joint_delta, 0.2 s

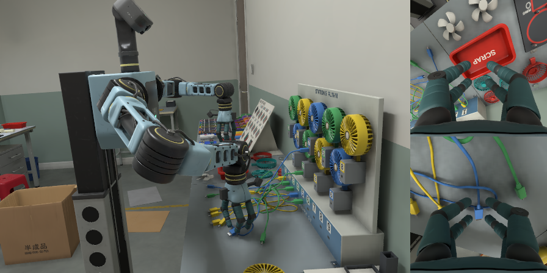R joints 54 61 -82 120 62 -78 122, 369 -213 830, 1 0 -100, 48 -88 0, 23, tips 18 -19 131, 19 19 131, -19 19 131, -19 -19 131. L joints 63 82 -67 125 84 -88 -76, 377 320 964, 0 0 -100, 48 88 0, 26, tips 18 21 131, 19 -21 131, -19 -21 131, -19 21 131. Torso joints 727. Base. Camera 304 -1063 1288, -2 98 -22, 100 0 -7

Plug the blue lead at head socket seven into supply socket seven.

R487491493482484517497500i500500500m500500500r500500500 Lt500500500i500499500m500500500r500500500 B500500500
